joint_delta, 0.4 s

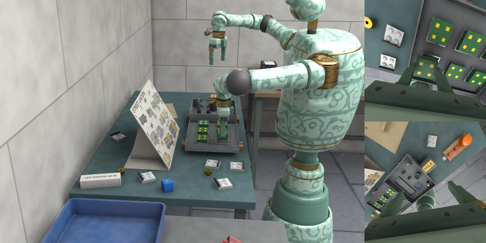R joints 127 71 -113 105 -117 117 -157, 420 -399 309, 1 0 -100, -50 -87 -1, 110. L joints 93 22 -109 107 108 -85 115, 390 63 105, -1 1 -100, 7 -100 -1, 49. Torso joints 395. Base. Camera 434 1593 792, 8 -92 -39, -100 -9 0

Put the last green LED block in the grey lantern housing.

R500501500500500500499500 L472480499480473511465490 B500500500
